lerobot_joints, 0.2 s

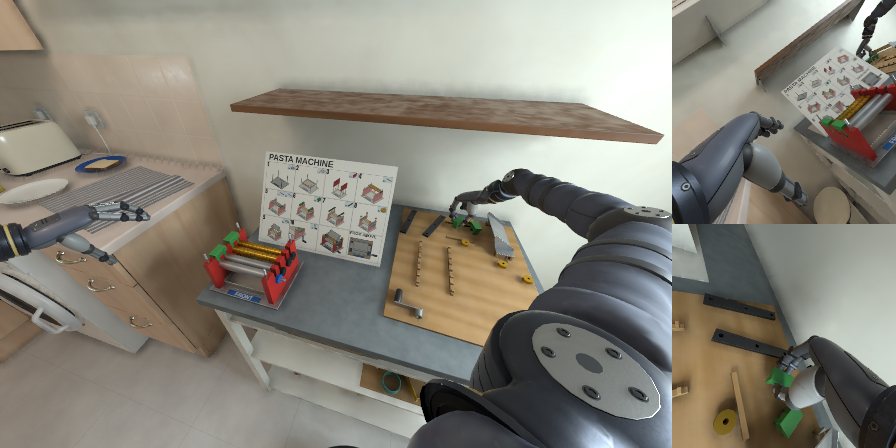R joints 82 91 -98 53 126 -47 -44, 412 -760 49, -1 0 -100, 99 -12 -1, 17, tips 15 31 124, 23 62 125, 6 63 124, -9 40 61, -21 39 55. L joints 67 26 -34 53 107 -71 -63, 703 140 194, 19 -54 -82, -27 78 -57, 96, tips 15 12 123, 21 -106 124, 4 -106 125, -13 -107 122, -28 -104 102. Torso joints 679. Base. Head -33 39. Camera 122 -48 541, 65 -43 -63, -55 -84 0
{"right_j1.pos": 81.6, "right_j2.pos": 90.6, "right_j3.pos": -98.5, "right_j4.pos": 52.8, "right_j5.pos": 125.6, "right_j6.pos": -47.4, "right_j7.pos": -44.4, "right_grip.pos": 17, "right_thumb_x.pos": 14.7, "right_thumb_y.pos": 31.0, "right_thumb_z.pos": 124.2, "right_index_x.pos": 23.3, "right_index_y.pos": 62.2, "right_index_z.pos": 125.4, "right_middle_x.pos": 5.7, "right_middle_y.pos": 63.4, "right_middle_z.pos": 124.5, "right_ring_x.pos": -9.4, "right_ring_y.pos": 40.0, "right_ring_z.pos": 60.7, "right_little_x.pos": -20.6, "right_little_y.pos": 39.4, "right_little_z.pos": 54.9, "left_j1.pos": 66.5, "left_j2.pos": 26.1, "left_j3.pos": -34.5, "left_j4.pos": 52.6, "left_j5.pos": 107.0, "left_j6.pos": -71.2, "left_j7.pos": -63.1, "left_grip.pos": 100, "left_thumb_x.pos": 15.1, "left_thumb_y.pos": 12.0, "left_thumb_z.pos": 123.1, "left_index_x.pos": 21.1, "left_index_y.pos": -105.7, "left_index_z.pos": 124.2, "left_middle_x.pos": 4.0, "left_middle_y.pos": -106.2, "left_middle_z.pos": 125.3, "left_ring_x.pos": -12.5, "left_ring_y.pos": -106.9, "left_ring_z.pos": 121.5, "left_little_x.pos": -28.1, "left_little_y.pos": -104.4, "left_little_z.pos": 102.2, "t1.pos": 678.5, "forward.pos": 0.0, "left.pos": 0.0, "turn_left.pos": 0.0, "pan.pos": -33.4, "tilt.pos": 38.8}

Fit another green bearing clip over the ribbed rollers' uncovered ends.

{"right_j1.pos": 83.4, "right_j2.pos": 92.0, "right_j3.pos": -94.8, "right_j4.pos": 60.4, "right_j5.pos": 110.5, "right_j6.pos": -51.7, "right_j7.pos": -33.6, "right_grip.pos": 2, "right_thumb_x.pos": 17.0, "right_thumb_y.pos": 49.5, "right_thumb_z.pos": 118.5, "right_index_x.pos": 21.8, "right_index_y.pos": 51.5, "right_index_z.pos": 121.6, "right_middle_x.pos": 5.4, "right_middle_y.pos": 54.9, "right_middle_z.pos": 120.9, "right_ring_x.pos": -9.4, "right_ring_y.pos": 40.1, "right_ring_z.pos": 58.5, "right_little_x.pos": -20.5, "right_little_y.pos": 39.3, "right_little_z.pos": 54.2, "left_j1.pos": 66.6, "left_j2.pos": 26.1, "left_j3.pos": -34.5, "left_j4.pos": 52.5, "left_j5.pos": 107.0, "left_j6.pos": -71.3, "left_j7.pos": -63.2, "left_grip.pos": 100, "left_thumb_x.pos": 15.1, "left_thumb_y.pos": 12.0, "left_thumb_z.pos": 123.1, "left_index_x.pos": 21.1, "left_index_y.pos": -105.7, "left_index_z.pos": 124.2, "left_middle_x.pos": 4.0, "left_middle_y.pos": -106.2, "left_middle_z.pos": 125.3, "left_ring_x.pos": -12.5, "left_ring_y.pos": -106.9, "left_ring_z.pos": 121.5, "left_little_x.pos": -28.1, "left_little_y.pos": -104.4, "left_little_z.pos": 102.2, "t1.pos": 678.5, "forward.pos": -0.1, "left.pos": 0.0, "turn_left.pos": 0.0, "pan.pos": -33.2, "tilt.pos": 38.8}
